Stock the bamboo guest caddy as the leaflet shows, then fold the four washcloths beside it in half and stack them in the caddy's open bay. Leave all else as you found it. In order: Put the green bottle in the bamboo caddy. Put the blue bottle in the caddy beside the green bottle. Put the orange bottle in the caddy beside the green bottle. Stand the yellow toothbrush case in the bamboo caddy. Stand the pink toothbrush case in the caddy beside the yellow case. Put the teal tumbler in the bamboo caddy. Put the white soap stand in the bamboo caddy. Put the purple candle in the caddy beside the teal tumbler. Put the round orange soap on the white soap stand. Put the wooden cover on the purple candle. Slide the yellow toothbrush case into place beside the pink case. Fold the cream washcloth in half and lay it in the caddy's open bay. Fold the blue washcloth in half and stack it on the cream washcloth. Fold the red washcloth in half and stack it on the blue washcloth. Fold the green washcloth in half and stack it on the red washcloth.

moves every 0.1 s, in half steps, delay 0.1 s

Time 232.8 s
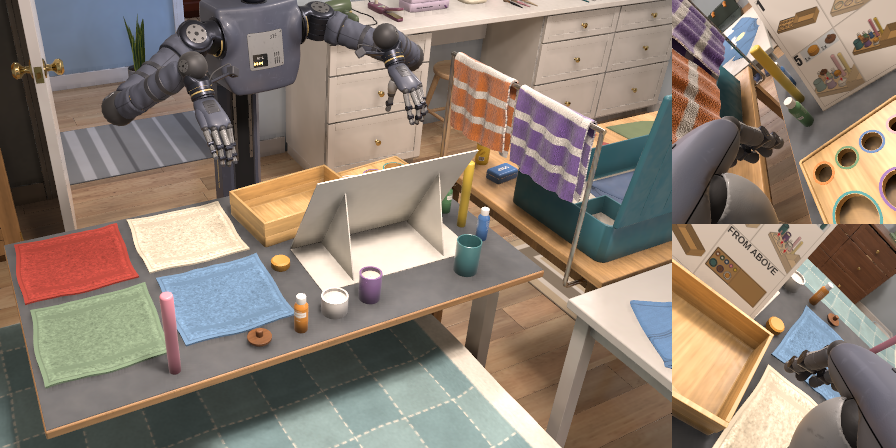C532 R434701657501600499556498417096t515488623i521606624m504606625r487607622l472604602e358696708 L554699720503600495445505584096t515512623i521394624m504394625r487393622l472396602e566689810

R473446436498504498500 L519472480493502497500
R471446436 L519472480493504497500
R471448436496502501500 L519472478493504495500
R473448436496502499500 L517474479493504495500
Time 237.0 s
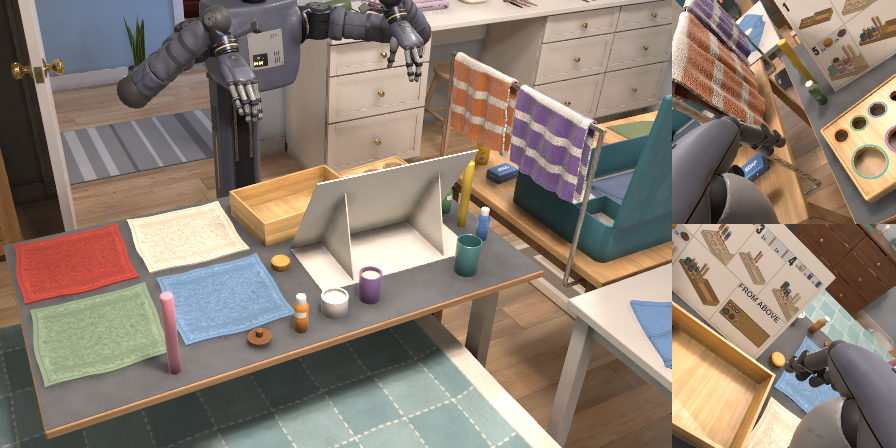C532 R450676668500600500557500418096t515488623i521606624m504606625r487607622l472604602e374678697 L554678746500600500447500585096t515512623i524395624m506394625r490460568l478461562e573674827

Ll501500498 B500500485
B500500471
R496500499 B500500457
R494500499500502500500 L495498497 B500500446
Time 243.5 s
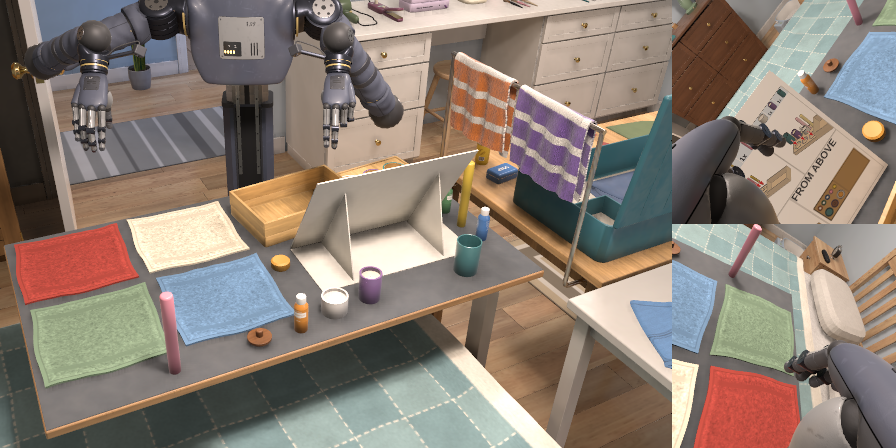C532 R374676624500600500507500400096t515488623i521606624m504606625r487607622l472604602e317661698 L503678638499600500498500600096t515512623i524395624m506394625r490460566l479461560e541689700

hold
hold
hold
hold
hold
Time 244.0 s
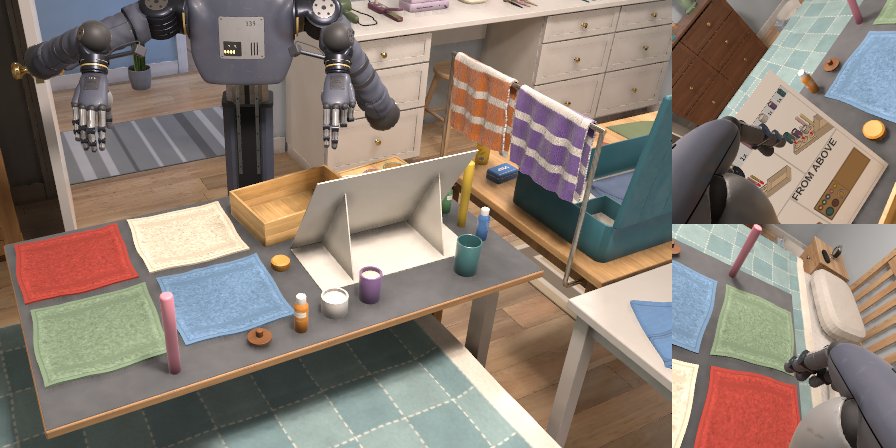C532 R374676624500600500507500400096t515488623i521606624m504606625r487607622l472604602e317660698 L503678638500600500498500600096t515512623i524395624m506394625r490460566l479461560e539691699

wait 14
B500500501
B500500510
B500500526
R504500499 L504500501 B500500542
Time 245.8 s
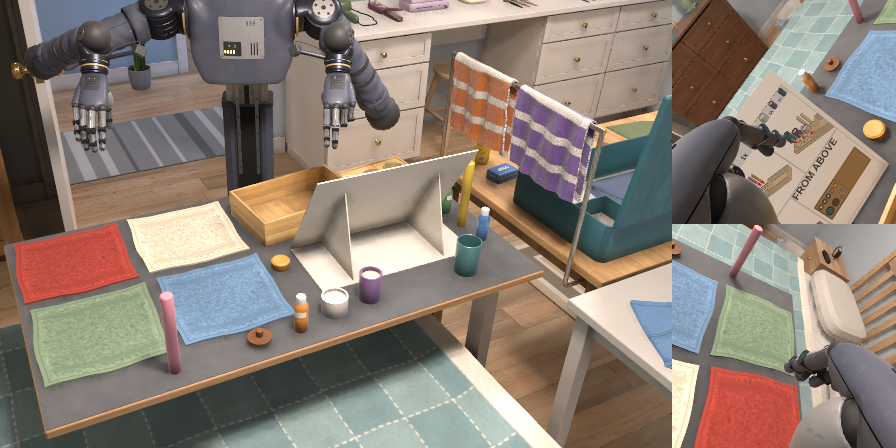C532 R375676623500600500508500400096t515488623i521606624m504606625r487607622l472604602e318660697 L504677639500600500497500600096t515512623i524395624m506394625r490460566l479461560e539690700

B500500548
B500500543
B500500528
hold
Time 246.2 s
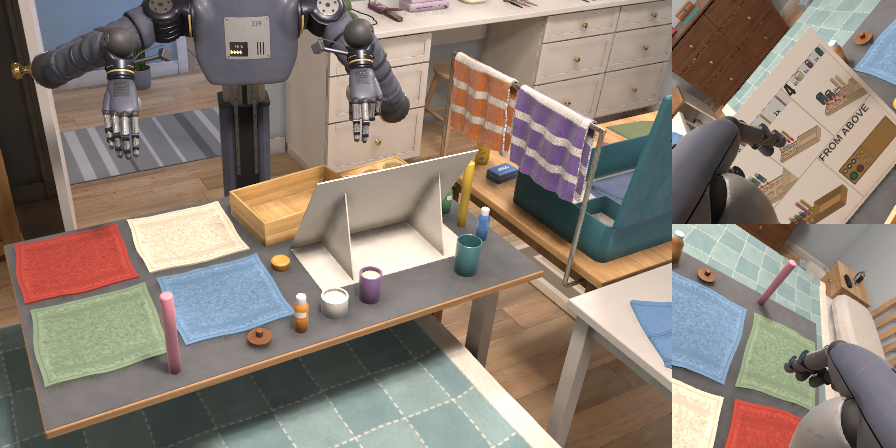C532 R395676616500600500521500402096t515488623i521606624m504606625r487607622l472604602e328661682 L521678649500600500484500599096t515512623i524395624m506394625r490460566l479461560e547690714

R492500501 L492498499
hold
hold
hold
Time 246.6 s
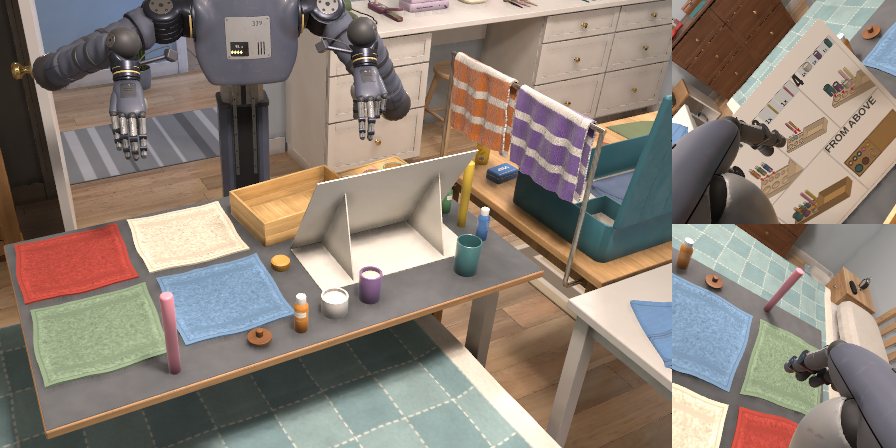C532 R397676615500600500523500403096t515488623i521606624m504606625r487607622l472604602e329660680 L522677650500600500482500598096t515512623i524395624m506394625r490460566l479461560e548691716

hold
hold
hold
L513506506500494500500t500494501i500510501m500507500e519494515
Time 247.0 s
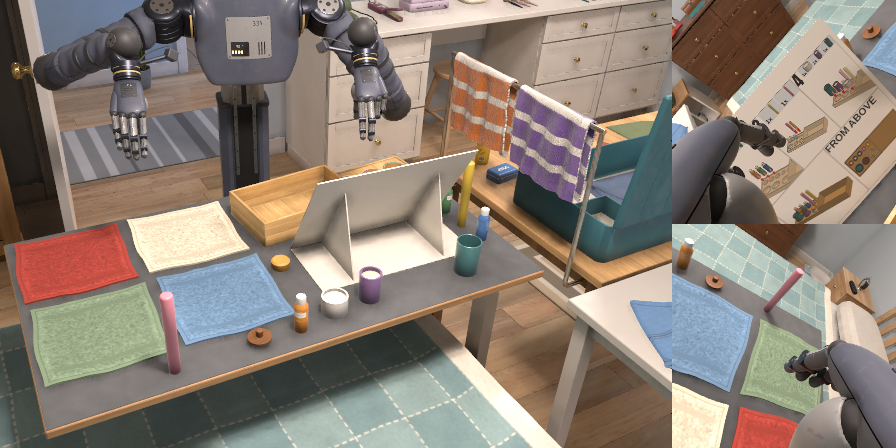C532 R397676616500600500523500403096t515488623i521606624m504606625r487607622l472604602e329660680 L522678650500600500482500598096t515512623i524395624m506394625r490460566l479461560e548690716

L529512513500488500500t500488501i500515501m500512500e538488534
L544518521500482500500t500488501i500514500m500512500e549484550
L555522527500478500500t500487500i500511500m500512500e558478563
L562526530500476500500t500488500i500512500m500512500e561472573
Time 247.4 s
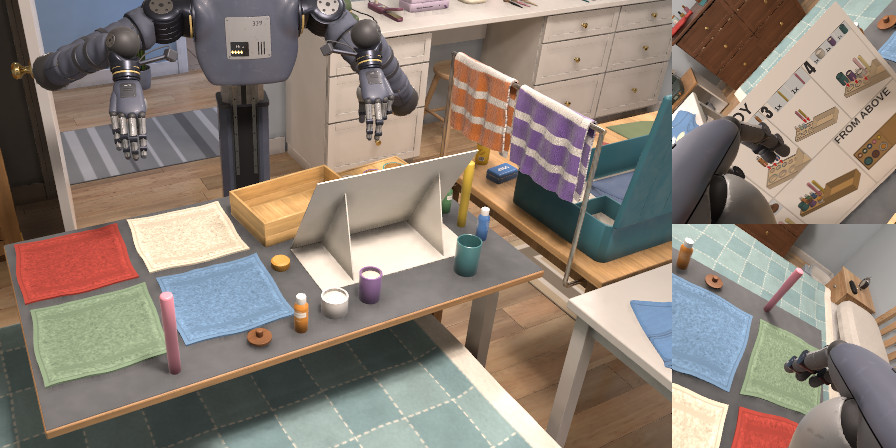C532 R397676615500600500523500403096t515488623i521606624m504606625r487607622l472604602e329660680 L528680652500600500474500597080t515502624i524409625m506404625r490460566l479461560e555688722

L566526531500474500500t500487500i500506500m500512500e558468577
L568526531500472500500t500494500i500505500m500510500e554460580
L568528531500472500500t500496500i500503500m500505500e541466574
L568528531500472500500t500497500m500503500e526482567
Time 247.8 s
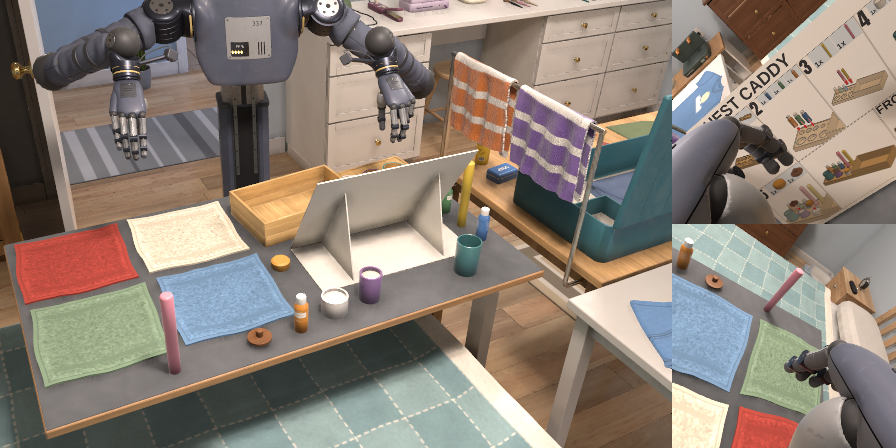C532 R397676616500600500523500403096t515488623i521606624m504606625r487607622l472604602e329660680 L542686659500600500455500589055t515488624i524418625m506418625r490460566l479461560e567681739

L568528531500472500500t500497500l500500499
L568528531500472500500t500489499i499505500m500506499r500499498l500500498
L568530529500472500500t500498500i500502500m500502500r500499500l500500499
L565536525500474500500t500501500i500499500m500499500r500500501l500500501
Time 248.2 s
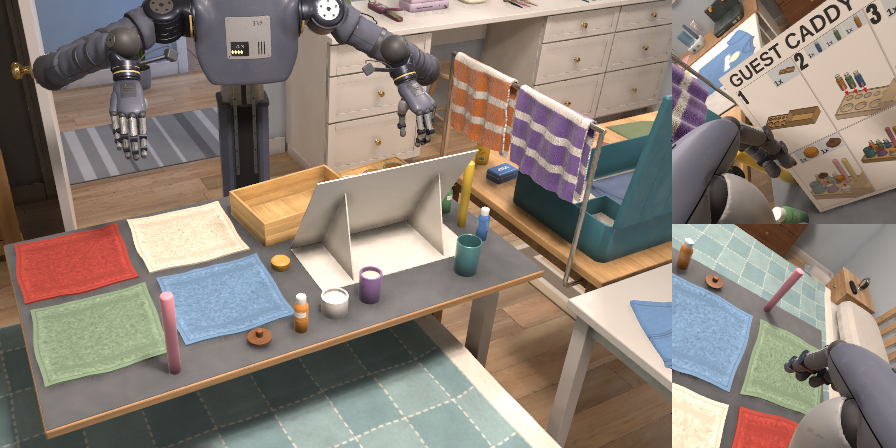C532 R397676616500600500523500403096t515488623i521606624m504606625r487607622l472604602e329660680 L557692666500600500437500578047t515484624i524422625m506422625r490460565l479461559e572677753

L562540520500476500500i500498500
L559546514500480498500
L556552508500484498500
L549550504500488500500e491518518
